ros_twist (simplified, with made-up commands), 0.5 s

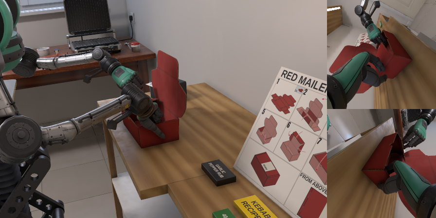R 477 -131 31, 52 -1 -85, -3 100 -2, 4, tips 11 34 124, 22 53 122, 6 53 123, -10 44 55, -22 42 50. L 468 92 81, 54 -16 -83, -2 98 -20, 12, tips 15 -29 124, 22 -52 120, 6 -60 123, -10 -40 66, -21 -39 60. Base. Camera 199 -1184 543, 25 90 -36, 95 -30 -8

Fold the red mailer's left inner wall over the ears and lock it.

right_twist: {linear: {x: 0.004, y: -0.007, z: 0.002}, angular: {x: -0.01, y: -0.01, z: 0.00}}
right_gripper: {position: 0.000}
right_thumb: {thumb_x: 0.000, thumb_y: 0.000, thumb_z: 0.000}
right_index: {index_x: 0.000, index_y: 0.000, index_z: 0.000}
right_middle: {middle_x: 0.000, middle_y: 0.000, middle_z: 0.000}
right_ring: {ring_x: 0.000, ring_y: 0.000, ring_z: 0.000}
right_little: {little_x: 0.000, little_y: 0.000, little_z: 0.000}
left_twist: {linear: {x: 0.006, y: 0.006, z: 0.026}, angular: {x: -0.08, y: -0.02, z: 0.01}}
left_gripper: {position: 0.041}
left_thumb: {thumb_x: 0.000, thumb_y: 0.000, thumb_z: 0.000}
left_index: {index_x: 0.002, index_y: -0.010, index_z: -0.002}
left_middle: {middle_x: -0.001, middle_y: -0.001, middle_z: 0.000}
left_ring: {ring_x: 0.000, ring_y: 0.000, ring_z: 0.000}
left_little: {little_x: 0.000, little_y: 0.000, little_z: 0.000}
cmd_vel: {linear: {x: 0.000, y: 0.000}, angular: {z: -0.003}}
